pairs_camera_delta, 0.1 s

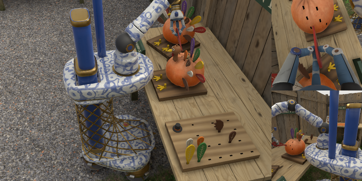R 272 -362 1869, 10 99 12, -78 0 63, 1, tips 0 -8 143, 8 7 144, -7 -1 142. Base. Camera 1230, 0 -73 -68

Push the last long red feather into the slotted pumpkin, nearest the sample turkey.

position x=+3 y=+2 z=+3 rotation rx=+0.0 ry=-0.2 rz=-0.2 grip=+21 thumb thumb_x=+0 thumb_y=+20 thumb_z=-14 index index_x=-28 index_y=-19 index_z=-25 middle middle_x=+26 middle_y=-11 middle_z=-23
